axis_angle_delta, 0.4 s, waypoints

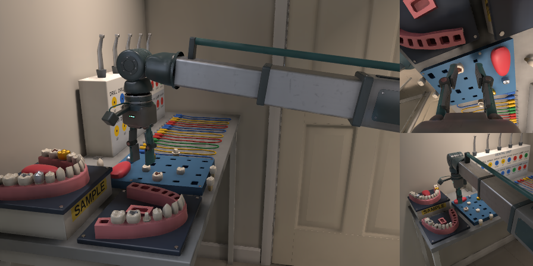R 833 -49 942, 0 0 -100, 94 -33 0, 35. Base. Camera 538 674 1241, 19 -94 -30, -98 -20 -1

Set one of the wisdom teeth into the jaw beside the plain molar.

position: 1.8 -7.0 -2.4; rotation: -0.02 -0.02 1.00 19.0
base: -0.1 0.0 0.0
